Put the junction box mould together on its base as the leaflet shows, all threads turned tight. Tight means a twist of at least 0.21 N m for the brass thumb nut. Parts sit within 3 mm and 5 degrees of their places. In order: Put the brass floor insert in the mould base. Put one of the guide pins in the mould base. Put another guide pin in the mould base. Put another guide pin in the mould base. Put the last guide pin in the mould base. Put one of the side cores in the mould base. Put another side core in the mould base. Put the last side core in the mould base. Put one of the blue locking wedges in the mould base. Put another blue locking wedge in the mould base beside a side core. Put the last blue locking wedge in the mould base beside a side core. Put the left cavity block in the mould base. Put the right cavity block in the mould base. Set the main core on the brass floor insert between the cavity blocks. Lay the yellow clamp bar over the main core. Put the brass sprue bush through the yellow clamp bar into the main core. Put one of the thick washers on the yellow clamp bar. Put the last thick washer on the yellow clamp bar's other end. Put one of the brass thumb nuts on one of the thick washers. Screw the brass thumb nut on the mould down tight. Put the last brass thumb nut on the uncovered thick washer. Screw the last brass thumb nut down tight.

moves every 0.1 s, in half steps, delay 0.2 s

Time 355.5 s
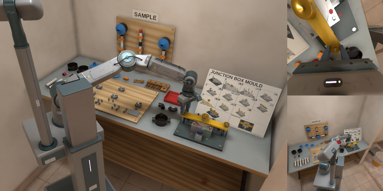C536 R571731532500600500416500446031e486660551

R500500500501542498500
R499500502500542500500
R499500502500544500500
R500500500500498500500
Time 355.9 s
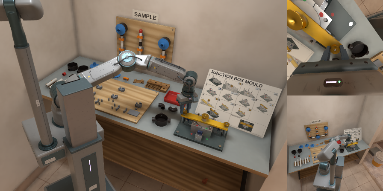C536 R571731532500600501404500471030e486660551

hold
hold
hold
hold
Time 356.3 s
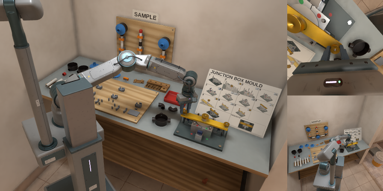C536 R571731532500600501404500471030e486660551

R500500500500508500500
R500500500500516500500
R500500500500516500500
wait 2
R500500500500504500510
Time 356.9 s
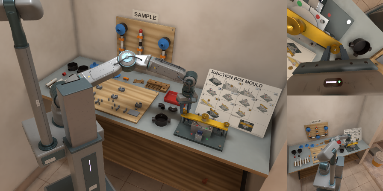C536 R571731532500600501403500477030e486660551

R500500500500504500509
hold
hold
R500496500
